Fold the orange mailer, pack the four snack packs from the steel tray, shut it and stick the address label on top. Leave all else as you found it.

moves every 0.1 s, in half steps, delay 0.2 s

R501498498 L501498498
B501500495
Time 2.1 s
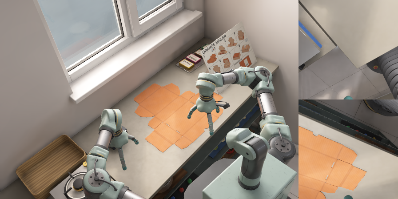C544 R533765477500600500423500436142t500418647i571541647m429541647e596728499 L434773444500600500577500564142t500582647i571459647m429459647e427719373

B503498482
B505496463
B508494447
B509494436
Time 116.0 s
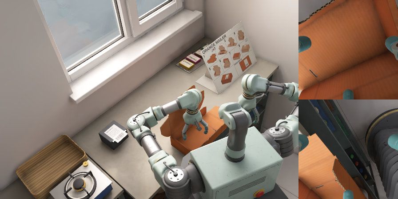C544 R587796506495600504474503404119t500432646i559534647m442534647e655757488 L518797488500600500429500429113t500564647i555468647m444468647e455753463

R499530496 L494576499
R497544493500502500500 L496608499500502500500e507610477
R497546495502502500500 L496608499e512610474
R494550501502502500500 L498584498e511590476
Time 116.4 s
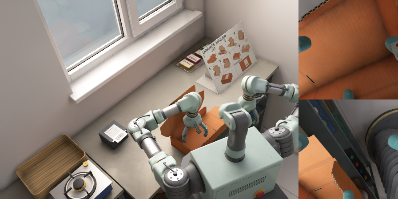C544 R587800506495600504474503404119t500432646i559534647m442534647e655759488 L518805488500600500429500430113t500564647i555468647m444468647e455758462

R491548504 L499558496
R491534504 L502546492
R499498504 L497500504500500500500
L496498509
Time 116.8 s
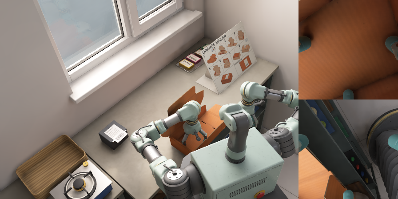C544 R586808506495600505473504404119t500432646i559534647m442534647e655765486 L518817488500600502429501430113t500564647i555468647m444468647e456772458

hold
hold
hold
L498498498500500500500i500499500
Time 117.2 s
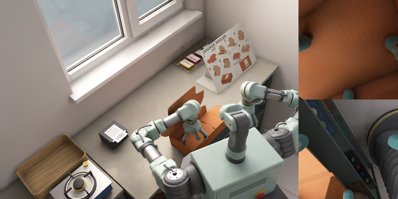C544 R586807507495600505473503404119t500432646i559534647m442534647e655765486 L517816490500600502429502430113t500564647i557468647m444468647e456772459

Li499498500e495486503
Le493476505
Li499500500e492470507
Li500501500
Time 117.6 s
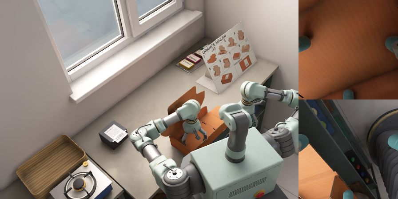C544 R586807507495600505473503404119t500432646i559534647m442534647e655765486 L517816490500600502429502430113t500564647i556467647m444468647e455770459

hold
hold
R498496498
hold
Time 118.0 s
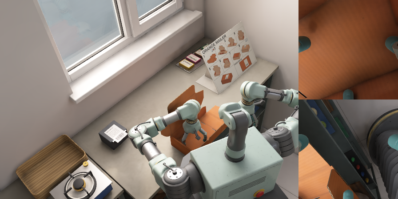C544 R587807507495600505473503404119t500432646i559534647m442534647e655765486 L517816490500600502429502430113t500564647i556468647m444468647e454767460

Le497484504
Le494458509
Le493438513
Le490432510
Le498430512
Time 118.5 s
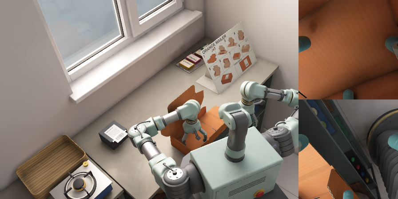C544 R586807507495600505473503404119t500432646i559534647m442534647e655764486 L517816490500600502429502430113t500564647i556468647m444468647e453764460

Le498428510
Le502438509
hold
hold
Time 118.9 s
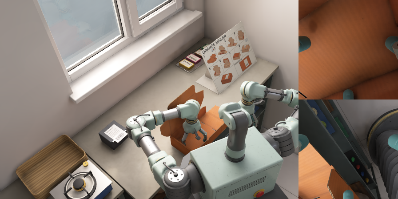C544 R586807507495600505473503404119t500432646i559534647m442534647e655764486 L517816490500600502429502430113t500564647i556468647m444468647e452752462

hold
hold
R498502500 L502510492498500500500
R495508503 L504522489496498501500
R494512507500498500500 L505530487
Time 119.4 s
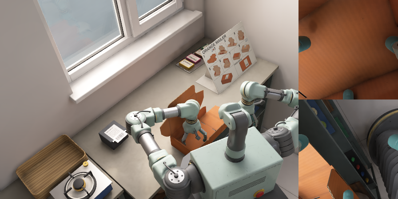C544 R586807507495600505473503404119t500432646i559534647m442534647e655764486 L517816490500600502429502430113t500564647i556468647m444468647e453747463

R492512507 L504528493
R494508509 L501522496
R491502514 L498524498
R482500527504500503500
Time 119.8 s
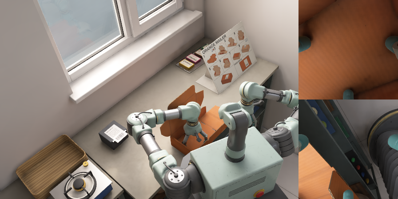C544 R586809508495600505474503404119t500432646i559534647m442534647e654767486 L518820489500600501429501429113t500564647i556468646m444468646e453750463

R470498537505500505500
R455502540510500510500 L497524495
R442502535514500513500 Li501498502m501498501
R432502521514500513500
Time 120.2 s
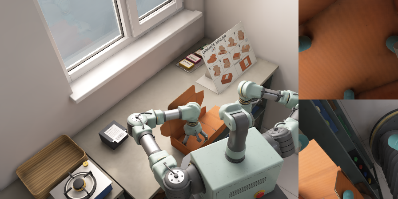C544 R583810512494600506474504404119t500432646i559534647m442534647e651768488 L518820489500600501429501429113t500565646i556469646m444469646e454750463

R428500503512500511500m498498500 Lt500499501m501497501
R430500485e448524524 Li501497501
R435498470e448516526
R446498456m497500499
